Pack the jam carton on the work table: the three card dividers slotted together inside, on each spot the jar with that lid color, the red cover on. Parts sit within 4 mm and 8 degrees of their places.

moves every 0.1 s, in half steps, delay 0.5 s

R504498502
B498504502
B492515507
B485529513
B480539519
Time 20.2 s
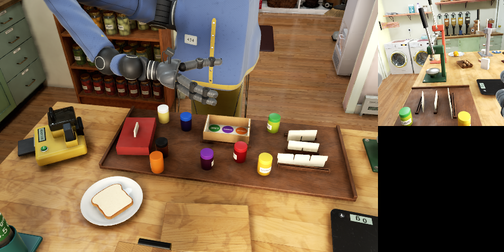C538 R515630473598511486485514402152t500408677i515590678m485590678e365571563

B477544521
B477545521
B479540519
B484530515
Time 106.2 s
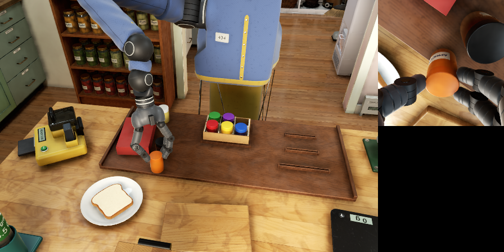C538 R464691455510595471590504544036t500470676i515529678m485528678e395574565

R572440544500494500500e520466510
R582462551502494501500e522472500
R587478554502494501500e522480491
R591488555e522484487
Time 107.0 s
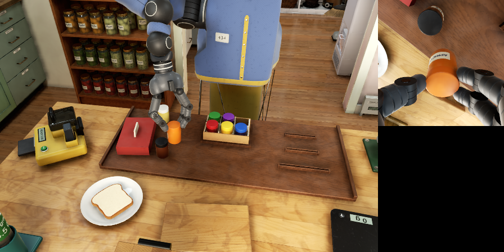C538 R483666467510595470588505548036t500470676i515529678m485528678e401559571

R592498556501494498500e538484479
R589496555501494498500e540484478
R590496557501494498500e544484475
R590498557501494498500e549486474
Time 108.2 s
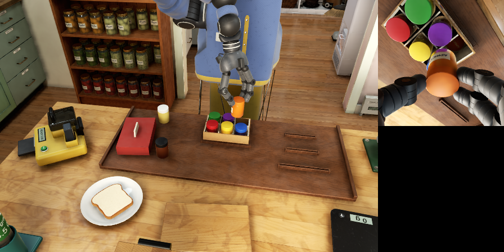C538 R541668503514595472582505558036t500470676i515529678m485528678e430545557

R504496502
hold
R502500501
R503506499499500497500
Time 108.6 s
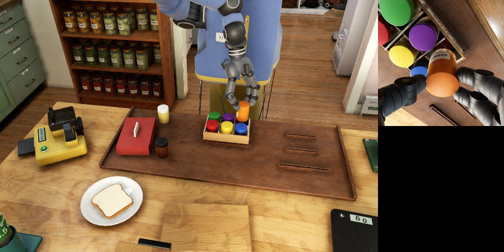C538 R544675505514595473581505559036t500470676i515529678m485528678e436548550

R503514499500500496500
R502524501
R502532501
R504538502e502524479
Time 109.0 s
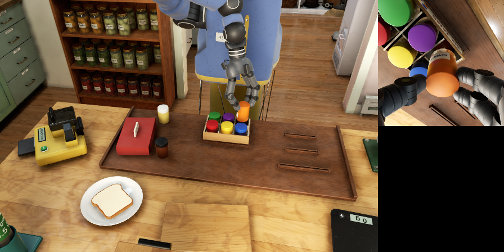C538 R545675506514595473581505559036t500470676i515529678m485528678e436548550

R502536501e503522481
R501530503e499520484
R501522503e497518487
R502514501e497514489
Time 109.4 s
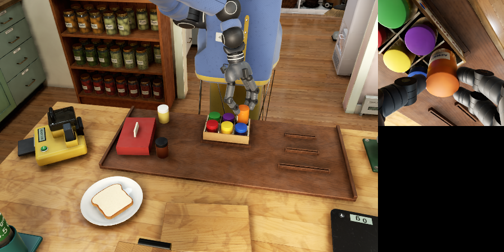C538 R545680505516595473581503559036t500470676i515529678m485528678e434551548

R504510502e497512492
Re496508495
hold
R501498503
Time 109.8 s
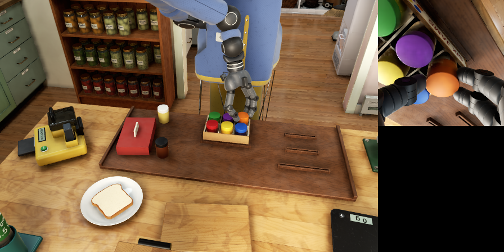C538 R545688505516595473581503559036t500470676i515529678m485528678e436555544

hold
R502498501
Rt500511497m500490497
Rt500506499i500495499m500495499
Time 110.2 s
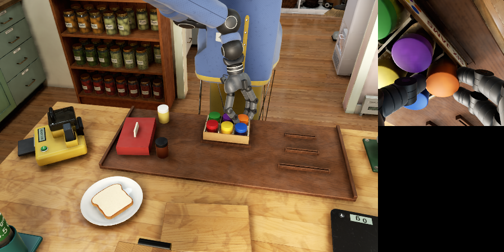C538 R545690505516595473581503559036t500470676i515529678m485528678e436557542

Rt500501500i500499500m500500501
Rt500499500i500502500m500502500
Rt500497500i500503500m500503500
Rt500496500i500504500m500503500
Rm500503500
Ri500501500
Rt500496500
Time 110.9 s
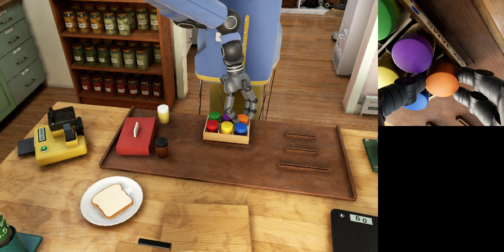C538 R545690505516595473581503559037t500470677i515530678m485529679e436557542

R502490501
R502474501t500496500
R496462503t500499500
R486460502502502501500t500501500m500500499e478482529
R470470498502506501500e468488531
R450486497502510501500e453502530
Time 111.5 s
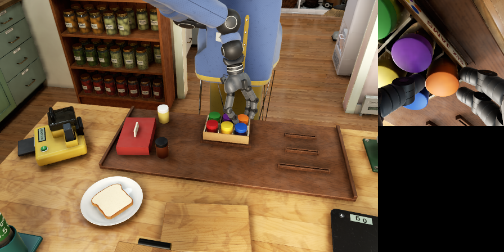C538 R545690505516595473581503559045t500466676i515534678m485533679e436557542

R426494496503514499500e433510538
R406498495504518500500e424514544
R395498494504522502500e421518549
R395500494504522502500e423520553
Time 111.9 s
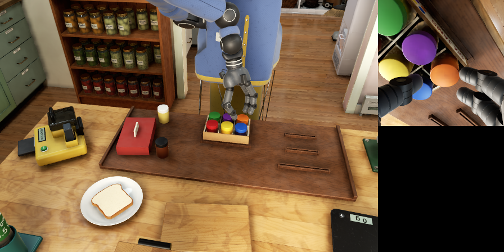C538 R543684505516595473581503558047t500464676i515534678m485533679e434553547

R396498492504520502500e426520556
R396496492502520501500e430520558
R396498492502522501500e432522557
R394498493503522504500e435524557
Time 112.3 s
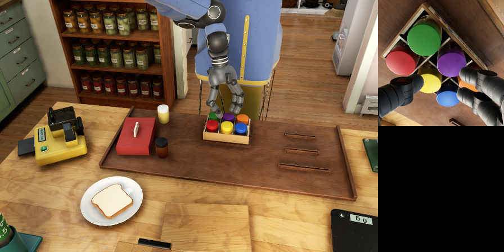C538 R527682504514596474587501550046t500465676i515534678m485533678e420554555

R394498493503522504500e439526557
R394498493501522503500e445526559
R394498493501522503500e448526559
R395498494501522503500e451526556
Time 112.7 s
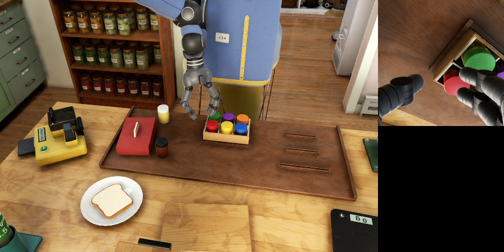C538 R503682502510596474594500535046t500465676i515534678m485533678e404558568

R396498492501520503500e457524554
R399496491501520503500e461526550
R412498493501518503500e459540540
R428502495501514503500e459554526
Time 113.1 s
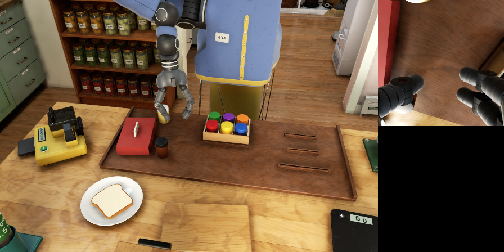C538 R475682500504597474599500517046t500465676i515534678m485533678e387565585

R454508497499510502500
R479516498499506502500
R493514501
R502506501
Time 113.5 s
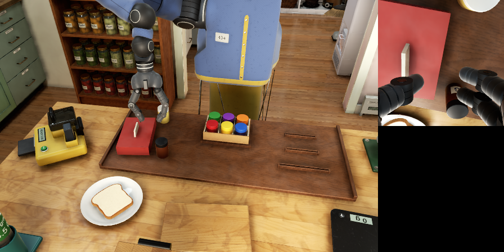C538 R451682498500597475600500502046t500465676i515534678m485533678e378572596

hold
hold
hold
R502506501t500508500i500491500m500492500
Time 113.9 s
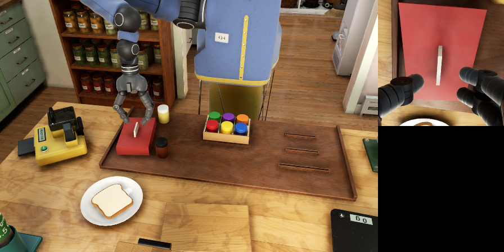C538 R442685497499597475600500496046t500465676i515534678m485533678e374577598

R501516503t500511500i500488500m500488500
R501522503t500511500i500488500m500488500
R501522503t500512500i500487500m500488500
R503518504499500502500t500502499i500498499m500499499
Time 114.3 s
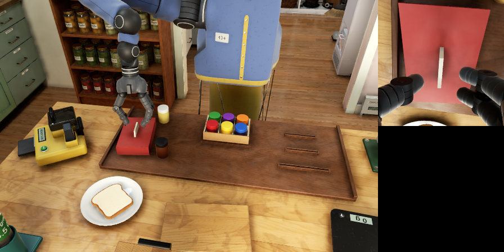C538 R442686497498597475600501495046t500465676i515534678m485533678e374578598

R504514502t500506498i500494498m500495498
R504506502t500501500i500499500m500499500
Rt500506499i500495499m500495499
Rt500509497i500492498m500493498
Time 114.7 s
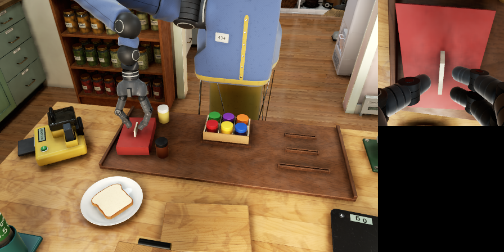C538 R442691497498597475600501495021t500477676i515521678m485521678e373580596

Rt500512495i500489496m500490497
Rt500510496i500491497
hold
Rm500494498
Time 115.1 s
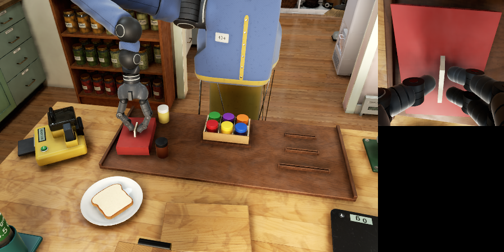C538 R442693497498597475600501495013t500482676i515517678m485518677e373581596

R502494501t500508497i500493498
R502482501
R504464502e504484509
R505440503m500493498e509472514
R508420502502498501500e508470515
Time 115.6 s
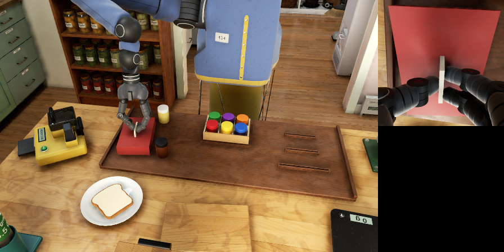C538 R442693497498597475600501495001t500488673i515512676m485512676e373581596

R517412502502494501500e511468513
R527416500502488501500e516464508
R539442502504482502500e518470496
R550468503506478501500e521478481
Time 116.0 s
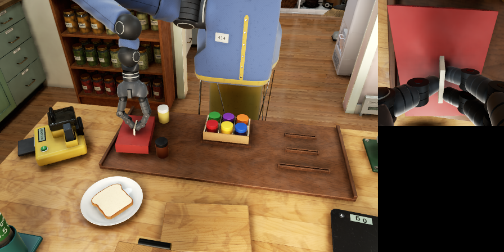C538 R442689497498597475600501495001t500488674i515511676m485512676e373579597

R564486502506472501500e522482471
R575492503504466500500e525484465
R579496504504464500500e525486464
R580498505504462500500e526488462
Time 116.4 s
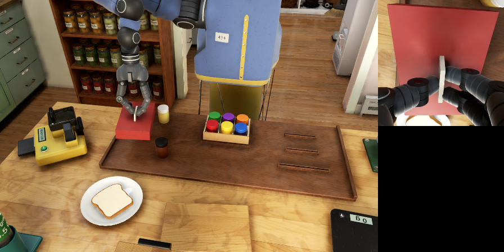C538 R446670497499597476600502502001t500488674i515511677m485512676e378569599

R581496504504462500500e525490461
R579496504504462497500e526492462
R579498504504464497500e525492464
R580496505502462496500e528494463
